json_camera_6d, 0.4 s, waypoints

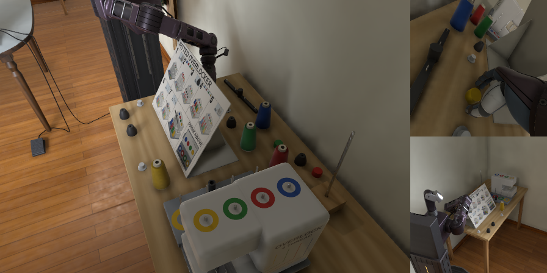R 30 -197 1231, 3 70 71, 1 71 -70, 47, tips 13 10 105, 20 69 105, 5 69 105, -9 34 55, -18 33 50. Base. Camera 769, -2 -70 -72
{"arm": {"position": [0.030, -0.197, 1.231], "rotation": [1.000, -0.029, -0.012, 0.012, 0.710, -0.704], "gripper": 0.047, "thumb": [0.013, 0.010, 0.105], "index": [0.020, 0.069, 0.105], "middle": [0.005, 0.069, 0.105], "ring": [-0.009, 0.034, 0.055], "little": [-0.018, 0.033, 0.050]}, "base": [0.000, 0.000, 0.000]}

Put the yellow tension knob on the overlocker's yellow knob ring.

{"arm": {"position": [0.029, -0.194, 1.234], "rotation": [1.000, -0.028, -0.008, 0.014, 0.712, -0.702], "gripper": 0.038, "thumb": [0.013, 0.015, 0.105], "index": [0.020, 0.064, 0.105], "middle": [0.005, 0.064, 0.105], "ring": [-0.009, 0.034, 0.055], "little": [-0.018, 0.033, 0.050]}, "base": [0.000, 0.000, 0.000]}
